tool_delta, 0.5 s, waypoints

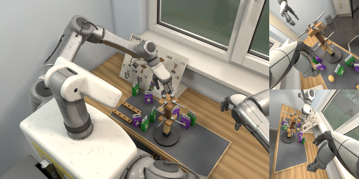R 345 839 634, 0 100 0, -18 0 98, 82, tips 11 2 134, 26 99 135, 7 100 135, -11 43 71. L 97 965 916, 6 100 0, -67 5 74, 45, tips 14 -21 134, 26 -83 135, 7 -82 135, -11 -43 70. Base. Camera 1192, -3 72 69, 100 5 0

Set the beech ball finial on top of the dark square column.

R500500500500500500501t500499500i500500500m500500500r500500500 L487531665493503455502t499502500i500500500m500499500r500500500 B500500500
